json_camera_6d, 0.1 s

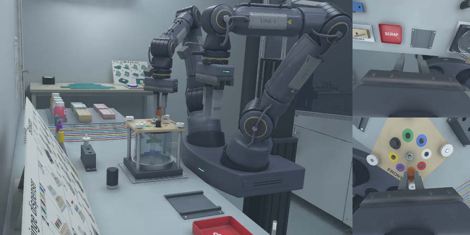R -59 -21 1243, -5 98 20, -92 -12 37, 15. L 87 -12 866, -5 98 19, -38 -20 90, 34. Base. Camera 432, 5 -98 -19
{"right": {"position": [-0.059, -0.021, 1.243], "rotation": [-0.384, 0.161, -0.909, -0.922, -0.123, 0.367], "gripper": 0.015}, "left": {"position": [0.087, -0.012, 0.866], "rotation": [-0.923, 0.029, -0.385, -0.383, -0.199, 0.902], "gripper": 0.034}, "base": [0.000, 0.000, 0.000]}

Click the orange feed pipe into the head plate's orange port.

{"right": {"position": [-0.059, -0.005, 1.247], "rotation": [-0.383, 0.159, -0.910, -0.922, -0.122, 0.367], "gripper": 0.000}, "left": {"position": [0.087, -0.012, 0.865], "rotation": [-0.923, 0.029, -0.385, -0.383, -0.199, 0.902], "gripper": 0.034}, "base": [0.000, 0.000, 0.000]}
